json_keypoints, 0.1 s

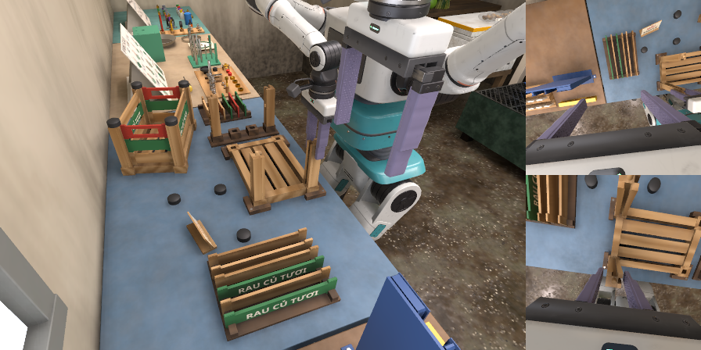R 268 121 158, 0 0 -100, 2 -100 0, 47. L 371 450 416, 0 0 -100, 0 -100 0, 128. Base. Camera 632 771 667, -24 -73 -64, -95 31 -1
{"right": {"points": [268.0, 121.9, 277.8, 267.1, 155.2, 157.7, 268.5, 87.8, 157.9]}, "left": {"points": [370.5, 450.5, 536.4, 370.6, 376.4, 416.4, 370.6, 524.4, 416.3]}, "base": [0.0, 0.0, 0.000]}

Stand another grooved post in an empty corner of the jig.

{"right": {"points": [268.9, 120.5, 313.2, 268.2, 153.8, 193.1, 269.6, 86.4, 193.3]}, "left": {"points": [370.8, 450.4, 536.5, 370.8, 376.4, 416.5, 370.8, 524.4, 416.5]}, "base": [-0.1, 0.0, 0.000]}
